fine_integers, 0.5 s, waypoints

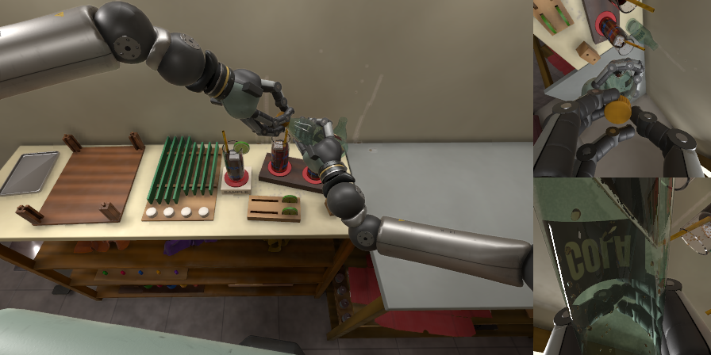R 658 -25 282, 92 38 7, -20 62 -76, 0, tips 0 -7 141, 23 0 142, 0 5 145, -23 -1 142. L 577 41 365, 32 -69 -65, 81 -15 56, 24, tips 0 16 144, 23 -12 146, 0 -26 146, -23 10 138. Base. Head 8 52. Camera 130 11 723, 61 9 -79, 14 -99 0
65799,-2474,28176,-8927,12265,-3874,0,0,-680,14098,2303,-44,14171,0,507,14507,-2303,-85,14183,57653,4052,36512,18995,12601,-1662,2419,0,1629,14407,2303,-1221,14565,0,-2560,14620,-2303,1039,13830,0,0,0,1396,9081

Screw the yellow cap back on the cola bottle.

65727,-2397,28249,-8933,12364,-3859,0,0,1526,12793,2303,-754,13888,0,-1090,13709,-2303,-918,13843,57280,3845,36348,22450,4315,2580,919,0,-1165,12860,2303,230,14026,0,162,13595,-2303,986,13809,2,3,3,1425,9068
